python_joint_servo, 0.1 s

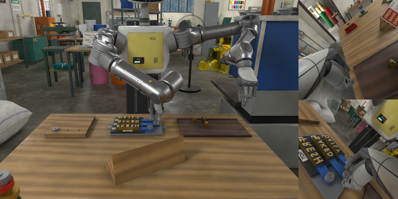R joints 86 21 -96 55 -55 100 35, 563 -10 42, -3 1 -100, -98 -19 3, 30, tips 15 27 134, 26 74 135, 7 74 135, -11 44 70. L joints 81 91 -97 126 51 -43 68, 604 373 132, 0 0 -100, -100 9 0, 14, tips 15 -29 134, 16 -73 136, 7 -47 80, -11 -43 71. Torso joints 654. Base. Camera 1478 -184 478, -93 14 -34, 15 99 0
right.servo_j([1.502, 0.366, -1.671, 0.952, -0.963, 1.751, 0.611])
right.gripper.move(0.030)
right.move_thumb(0.015, 0.027, 0.134)
right.move_index(0.026, 0.074, 0.135)
right.move_middle(0.007, 0.074, 0.135)
right.move_ring(-0.011, 0.044, 0.070)
left.servo_j([1.410, 1.592, -1.699, 2.198, 0.891, -0.752, 1.189])
left.gripper.move(0.014)
left.move_thumb(0.015, -0.029, 0.134)
left.move_index(0.016, -0.073, 0.136)
left.move_middle(0.007, -0.047, 0.080)
left.move_ring(-0.011, -0.043, 0.071)
torso.move(0.654)
base.move(0.000, 0.000, 0.000)

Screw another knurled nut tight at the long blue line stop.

right.servo_j([1.584, 0.291, -1.742, 0.976, -1.135, 1.833, 0.233])
right.gripper.move(0.031)
right.move_thumb(0.014, 0.028, 0.134)
right.move_ring(-0.011, 0.044, 0.071)
left.servo_j([1.410, 1.592, -1.699, 2.198, 0.890, -0.752, 1.190])
left.move_index(0.016, -0.072, 0.136)
left.move_ring(-0.011, -0.043, 0.072)
